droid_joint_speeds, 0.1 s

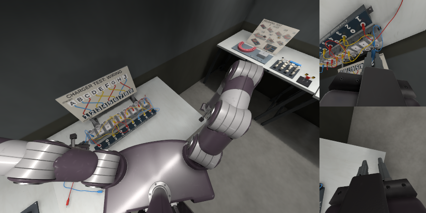R joints 37 26 37 113 0 -24 0, 365 -421 183, 37 -28 -89, -61 -80 0, 32. L joints 76 42 10 147 -42 -50 130, 239 424 211, 58 20 -79, 9 95 30, 11. Torso joints 845. Base. Camera 9 -11 907, 52 -8 -85, -15 -99 0

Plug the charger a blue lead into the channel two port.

[0.01, 0.00, 0.00, 0.00, -0.01, 0.00, 0.01, 0.66, 0.38, 1.05, 0.24, -0.69, -1.07, -0.66, 0.23, 1.00, 0.000, 0.000, 0.000, 0.00]
